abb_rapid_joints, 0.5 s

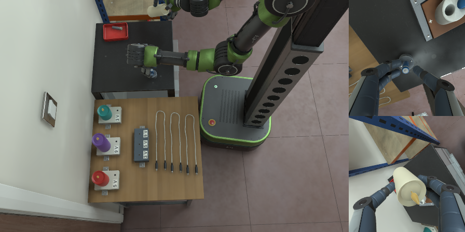R joints -43 -11 109 -71 -69 -105, 481 -83 1049, 53 -23 -82, -75 32 -58, 44, tips 0 -31 145, 12 30 146, -12 29 146. L joints 1 9 81 38 -105 71, 492 161 932, 0 0 -100, -39 -92 0, 25, tips 0 22 146, 12 -20 147, -12 -21 147. Torso joints 817. Base. Camera 275 819 2139, 6 -35 -94, -99 -14 -2
T_ROB_R: MoveAbsJ [-42.8,-10.8,108.5,-70.9,-69.1,-104.6], vmax, fine, tool0;
T_ROB_R: g_MoveTo 43.6;
T_ROB_R: Set_thumb [0.0,-31.2,145.4];
T_ROB_R: Set_index [11.5,29.7,146.1];
T_ROB_R: Set_middle [-11.5,29.3,146.1];
T_ROB_L: MoveAbsJ [0.7,8.8,81.2,37.6,-104.9,71.2], vmax, fine, tool0;
T_ROB_L: g_MoveTo 24.8;
T_ROB_L: Set_thumb [0.0,21.6,145.6];
T_ROB_L: Set_index [11.5,-20.0,146.8];
T_ROB_L: Set_middle [-11.5,-20.7,146.7];
Set_torso [816.8];
Set_base [0.0,0.0,0.0];

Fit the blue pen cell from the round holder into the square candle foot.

T_ROB_R: MoveAbsJ [-42.8,-10.9,108.6,-70.8,-69.1,-104.6], vmax, fine, tool0;
T_ROB_R: g_MoveTo 29.2;
T_ROB_R: Set_thumb [0.0,-9.7,139.3];
T_ROB_R: Set_index [11.5,12.3,141.5];
T_ROB_R: Set_middle [-11.5,11.8,141.4];
T_ROB_L: MoveAbsJ [0.7,8.8,80.9,37.5,-104.6,71.0], vmax, fine, tool0;
T_ROB_L: g_MoveTo 6.8;
T_ROB_L: Set_thumb [0.0,11.6,145.7];
T_ROB_L: Set_index [11.5,-10.2,146.8];
T_ROB_L: Set_middle [-11.5,-11.3,146.7];
